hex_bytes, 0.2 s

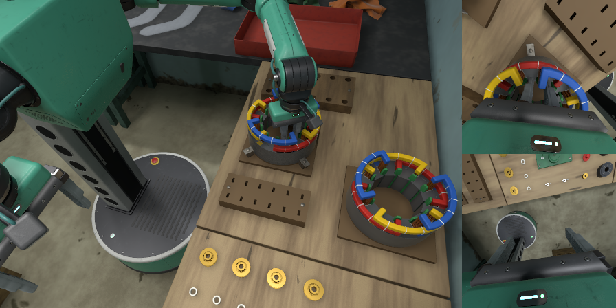R -277 368 137, 0 100 0, -32 0 -95, 110. L 102 631 507, 0 100 0, -98 0 -21, 21. Base. Camera 729, -8 81 58, 100 9 0

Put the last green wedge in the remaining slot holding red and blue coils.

8008008008008008000007FB7FE70C800800800CEB800800800
